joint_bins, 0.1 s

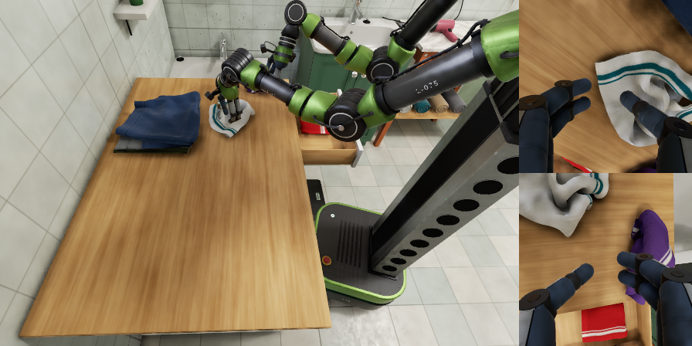R joints 4 12 102 33 -108 70, 589 -213 983, 38 -11 -92, 31 -92 24, 26, tips 0 -22 146, 12 21 146, -12 21 146. L joints -18 31 66 14 -60 158, 681 -4 937, 0 0 -100, 79 -61 0, 32, tips 0 25 146, 12 -24 147, -12 -24 147. Torso joints 714. Base. Camera 380 705 1564, 15 -60 -78, -96 -28 3

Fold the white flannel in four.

128 128 129 128 127 128 53 128 128 128 128 128 128 128 128 128 128 128 129 128 127 128 65 128 128 128 128 128 128 128 128 128 126 128 128 128
